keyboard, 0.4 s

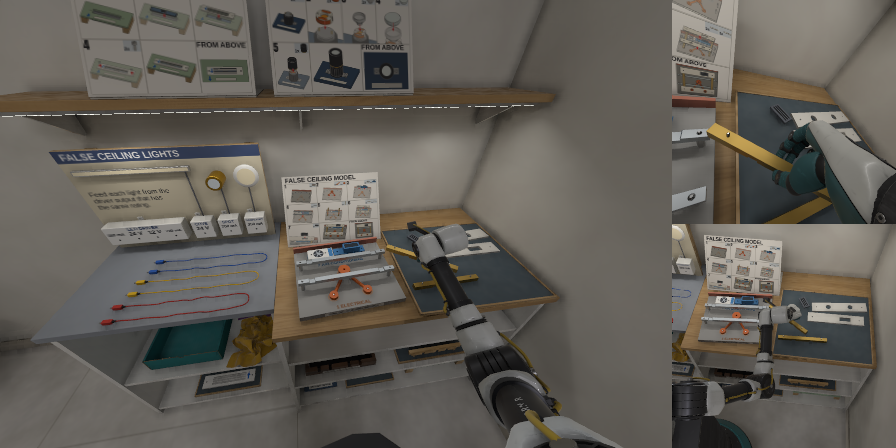R 310 574 585, -17 98 12, 45 -3 89, 14, tips 14 33 125, 22 61 125, 3 61 123, -10 40 66, -21 39 60. Base. Camera 1469, 0 59 80, 100 -1 0

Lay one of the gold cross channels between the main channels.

> a50 r4 w4 e17 x13
